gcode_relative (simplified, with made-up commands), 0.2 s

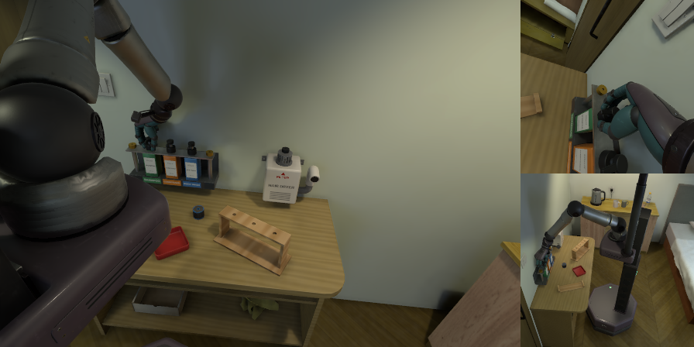R 537 306 201, 5 4 -100, 18 98 5, 21, tips 16 26 124, 23 61 124, 6 64 123, -10 43 56, -22 42 51. Base. Camera -127 -327 676, 79 25 -55, 35 -93 8

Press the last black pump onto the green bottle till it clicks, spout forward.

G91 G1 X1.5 Y0.5 Z10.9 A-0.1 B-0.1 C-0.5 S6.3
